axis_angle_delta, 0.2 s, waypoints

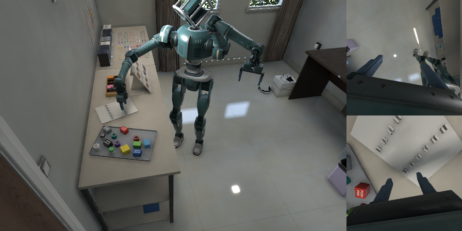R 532 -371 896, 0 0 -100, -96 -29 0, 64. L 314 475 1216, 0 0 -100, 0 -100 0, 110. Base. Camera 1553 503 1984, -67 -30 -68, -41 91 0

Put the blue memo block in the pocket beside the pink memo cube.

right position: 2.6 2.9 -0.6; rotation: -0.30 0.21 -0.93 1.2
left position: 0.0 0.0 0.0
base: 0.0 0.0 0.0
